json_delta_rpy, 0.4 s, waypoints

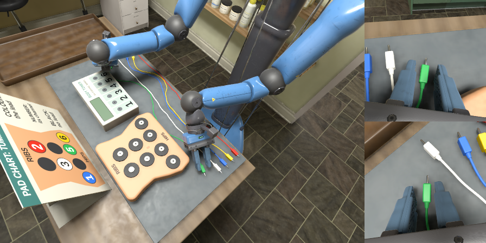R 461 -461 39, -42 -46 -78, -74 67 0, 28. L 551 142 39, 36 66 -66, 87 -48 0, 28. Base. Camera 834 178 686, -48 -26 -84, -64 76 12

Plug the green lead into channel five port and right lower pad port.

{"right": {"position": {"x": 0.7, "y": -0.3, "z": -9.5}, "rotation": {"roll": 0.0, "pitch": -0.1, "yaw": 0.0}}, "left": {"position": {"x": 0.2, "y": -0.1, "z": -8.3}, "rotation": {"roll": -0.1, "pitch": 0.0, "yaw": -0.1}}}
